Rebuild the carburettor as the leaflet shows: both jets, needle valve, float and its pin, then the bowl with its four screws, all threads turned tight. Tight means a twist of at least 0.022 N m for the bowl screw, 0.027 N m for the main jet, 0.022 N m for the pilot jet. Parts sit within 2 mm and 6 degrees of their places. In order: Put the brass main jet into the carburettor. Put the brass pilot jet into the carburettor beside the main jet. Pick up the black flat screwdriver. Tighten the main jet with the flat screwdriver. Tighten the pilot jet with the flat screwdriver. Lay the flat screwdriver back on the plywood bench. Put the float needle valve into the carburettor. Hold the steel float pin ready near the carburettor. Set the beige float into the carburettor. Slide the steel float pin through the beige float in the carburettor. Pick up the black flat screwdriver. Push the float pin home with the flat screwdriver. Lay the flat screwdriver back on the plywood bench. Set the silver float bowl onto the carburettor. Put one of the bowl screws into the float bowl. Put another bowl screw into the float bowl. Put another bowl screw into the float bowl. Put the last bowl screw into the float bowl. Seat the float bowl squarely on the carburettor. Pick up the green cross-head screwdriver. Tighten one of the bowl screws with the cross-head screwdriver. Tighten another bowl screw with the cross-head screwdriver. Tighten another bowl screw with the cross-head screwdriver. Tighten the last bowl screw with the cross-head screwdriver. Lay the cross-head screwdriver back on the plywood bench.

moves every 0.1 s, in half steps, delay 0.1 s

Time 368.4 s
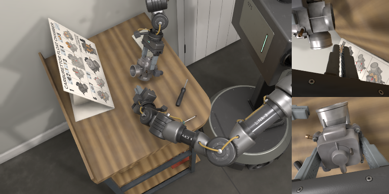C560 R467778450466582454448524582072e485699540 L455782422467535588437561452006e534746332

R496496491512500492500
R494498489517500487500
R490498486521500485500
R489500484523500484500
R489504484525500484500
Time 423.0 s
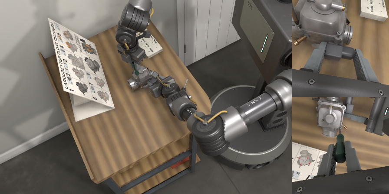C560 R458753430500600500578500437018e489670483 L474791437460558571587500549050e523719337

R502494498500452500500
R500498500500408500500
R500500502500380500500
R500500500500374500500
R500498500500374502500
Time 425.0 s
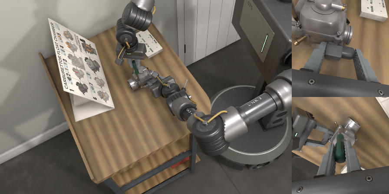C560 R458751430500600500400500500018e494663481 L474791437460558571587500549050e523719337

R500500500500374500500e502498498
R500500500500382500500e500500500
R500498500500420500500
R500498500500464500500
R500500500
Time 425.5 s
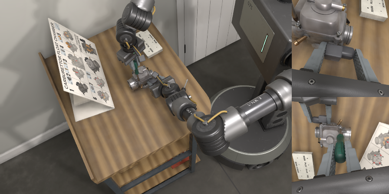C560 R457751430500600500436500423018e494662480 L474791437460558571587500549050e523719337

hold
R500502500
R500502500
R502506500
R502508500
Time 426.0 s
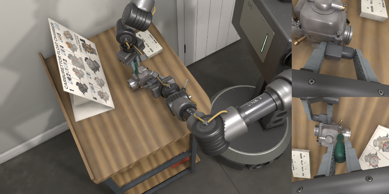C560 R457752430500600500437500423018e494663480 L474791437460558571587500549050e523719337

R500508500
hold
hold
hold
R500502500500546500500
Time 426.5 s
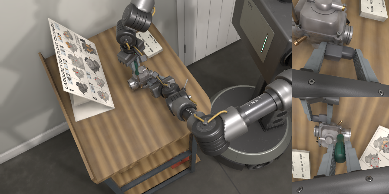C560 R458753430500600500437500423018e493663480 L474791437460558571587500549050e523719337

R500504500500594500500
R500504500500626500500
R500504500500630500500
R500504502500628500500
R500504502500628500500e488520508
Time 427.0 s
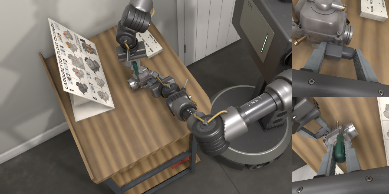C560 R458753430500600500400500493018e491668481 L474791437460558572587500549050e523719337

R500504502500626500500e495510505
R500504502500628500500e498506502
R500504502500628500500e500500500
R500504500500628500500e500498500
R500504500500628500500e500498498
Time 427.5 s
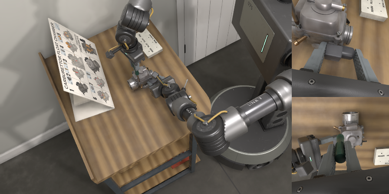C560 R457753430500600499455501589018e489670483 L474791437460558572587500549050e523719337

R500504500502630500500e500502498
R500504500500628500500e500502498
R500504500500628500500e498506500
R502504500500628500500e498504500
R500504500500628500500e498502500
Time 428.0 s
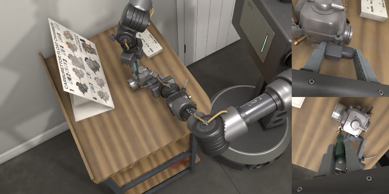C560 R458753430500600500548501588018e489670483 L474791437460558571587500549050e523719337

R500504500500630498500e500500500
R500504500500628498500e500502498
R500504500500628500500e500500498
R502504500500628500500e498504500
R500504500500630500500e498504500
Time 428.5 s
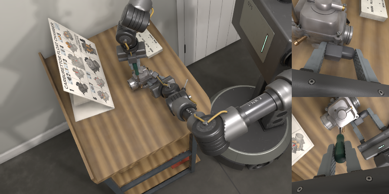C560 R458753430499600500599501489018e489670483 L474791437460558571587500549050e523719337

R500504500500620498500e498504498
R500504500500580498500
R500504500500536500500
hold
R500502500
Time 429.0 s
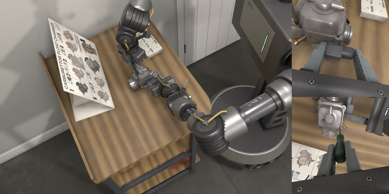C560 R458753430500600500578500437018e489670483 L474791437460558571587500549050e523719337

R500496500e505492497
R500492500e509484497
R502488500
R502490500500492500500
R500494500500454500500
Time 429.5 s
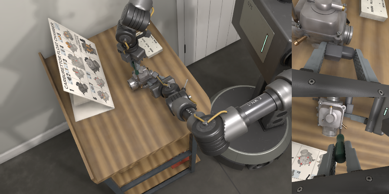C560 R458752430500600500578500437018e490668482 L474791437460558571587500549050e523719337

R500498500500408500500
R500500500500382500500
R500500500500374500500
R502500502500374500500
R500498500500372502500e511484498
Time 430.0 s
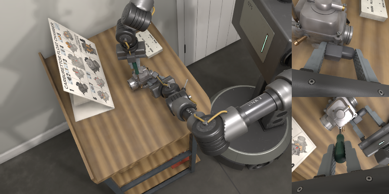C560 R458752430500600500597500525018e493664481 L474791437460558571587500549050e523719337

R500498500500374502500e504494501
R500500500500374500500e500502500
R500500500500374500500e500498500
R500500500500374500500e500498500
R500498500500374500500e500500500
